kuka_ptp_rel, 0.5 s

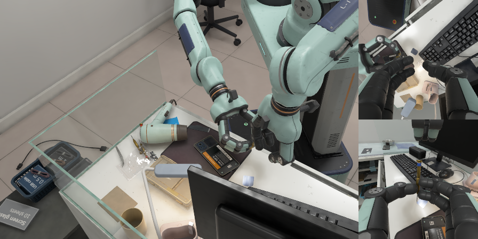R joints -14 105 56 81 -42 12 26, 310 517 117, -32 87 -36, 94 34 0, 0, tips 0 -12 158, 15 10 160, -15 10 160. L joints 122 27 79 112 -56 67 -119, 288 606 214, 6 -17 -98, -29 94 -18, 19, tips 0 21 177, 15 -20 178, -15 -19 178. Torso joints 535. Camera 476 1134 886, 3 -71 -71, -99 7 -11

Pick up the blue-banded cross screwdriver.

R: PTP_REL {A1 -0.01, A2 -0.11, A3 -0.01, A4 0.08, A5 0.05, A6 -0.03, A7 0.07}
R: GRIP(0.4)
L: PTP_REL {A1 -2.41, A2 4.89, A3 -1.15, A4 3.87, A5 3.82, A6 -2.95, A7 4.65}
L: GRIP(19.1)
